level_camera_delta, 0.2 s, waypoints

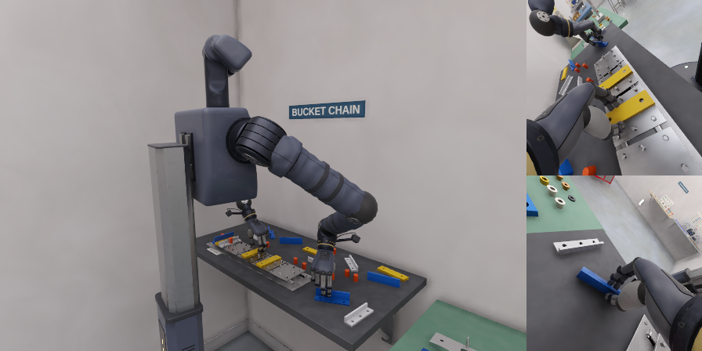R 209 587 972, -2 100 -5, -33 -5 -94, 13, tips 15 33 125, 23 61 125, 6 60 126, -10 40 66, -22 39 59. L -41 570 1293, 0 100 -2, -66 2 75, 28, tips 16 -25 124, 23 -68 125, 6 -68 125, -10 -43 56, -22 -42 51. Base. Camera 617, 0 18 98, 100 2 0

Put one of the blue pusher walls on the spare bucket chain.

R500501499500500500492t500505500i500495500m500494500r500500499l500500499 L500504500500500500486t502477493i499512497m500510496r500500500l500500500 B500500500
